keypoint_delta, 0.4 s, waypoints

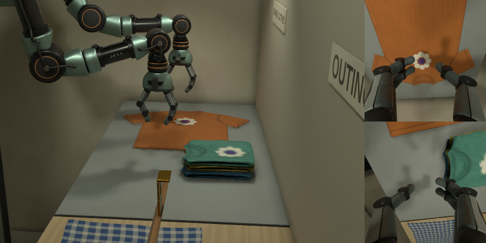R -68 467 1381, 0 100 0, 98 0 -17, 42, tips 0 -30 145, 12 29 147, -12 29 147. L -1 467 1749, 0 100 0, -98 0 17, 42, tips 0 30 146, 12 -29 147, -12 -29 147. Base. Camera 628, 1 33 95, 100 -2 0

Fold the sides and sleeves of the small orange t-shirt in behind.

R501500497504499499495499501t500500500i500500500m500500500 L501500497495499502504499500t500500500i500500500m500500500 B498512509
